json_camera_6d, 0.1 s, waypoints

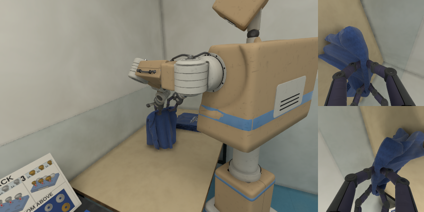R 60 4 1187, -61 50 62, 41 86 -30, 0, tips 0 6 142, 0 23 145. L -22 26 1141, -19 40 90, -41 -86 30, 1, tips 0 -5 143, 0 -23 145. Base. Camera 692, -9 -95 -31
{"right": {"position": [0.060, 0.004, 1.187], "rotation": [0.685, -0.068, 0.726, 0.406, 0.862, -0.302], "gripper": 0.000, "thumb": [0.000, 0.006, 0.142], "index": [0.000, 0.023, 0.145]}, "left": {"position": [-0.022, 0.026, 1.141], "rotation": [-0.893, 0.310, -0.326, -0.408, -0.864, 0.296], "gripper": 0.001, "thumb": [0.000, -0.005, 0.143], "index": [0.000, -0.023, 0.145]}, "base": [0.000, 0.000, 0.000]}

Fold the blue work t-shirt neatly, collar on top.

{"right": {"position": [0.083, 0.040, 1.166], "rotation": [0.681, -0.061, 0.730, 0.415, 0.854, -0.316], "gripper": 0.000, "thumb": [0.000, 0.020, 0.133], "index": [0.000, -0.004, 0.133]}, "left": {"position": [0.000, 0.062, 1.119], "rotation": [-0.891, 0.318, -0.325, -0.418, -0.854, 0.310], "gripper": 0.000, "thumb": [0.000, -0.022, 0.132], "index": [0.000, 0.005, 0.132]}, "base": [0.000, 0.000, -0.001]}
